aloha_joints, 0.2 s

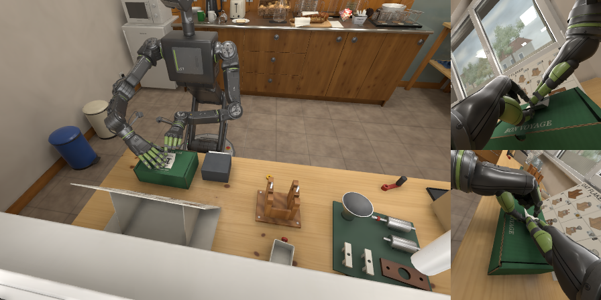R joints 66 16 -56 53 85 -65 -42, 621 -48 63, -1 10 -99, 40 91 9, 30, tips 55 104 74, 27 143 97, 5 154 101, -18 144 98, -40 123 85. L joints 38 14 -61 92 -47 -68 91, 618 39 109, 81 -1 -59, -57 -23 -79, 9, tips 16 -28 125, 16 -61 125, 7 -43 74, -10 -40 65, -22 -39 59. Torso joints 347. Base. Camera 1180 422 756, -69 -14 -71, -18 98 -2
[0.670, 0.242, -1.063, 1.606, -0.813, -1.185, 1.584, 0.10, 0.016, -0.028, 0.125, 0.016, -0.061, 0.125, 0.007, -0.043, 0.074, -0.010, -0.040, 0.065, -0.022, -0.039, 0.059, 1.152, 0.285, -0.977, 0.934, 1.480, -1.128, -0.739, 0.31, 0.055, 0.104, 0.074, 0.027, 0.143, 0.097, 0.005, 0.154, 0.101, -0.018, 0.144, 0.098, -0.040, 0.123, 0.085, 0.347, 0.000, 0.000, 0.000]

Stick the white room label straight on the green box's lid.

[0.660, 0.250, -1.064, 1.633, -0.809, -1.198, 1.573, 0.11, 0.014, -0.027, 0.125, 0.015, -0.061, 0.125, 0.007, -0.043, 0.074, -0.010, -0.040, 0.066, -0.021, -0.039, 0.059, 1.162, 0.269, -0.997, 0.903, 1.466, -1.151, -0.729, 0.15, 0.055, 0.104, 0.075, 0.027, 0.143, 0.097, 0.004, 0.144, 0.111, -0.018, 0.141, 0.100, -0.040, 0.122, 0.085, 0.347, 0.000, 0.000, 0.000]
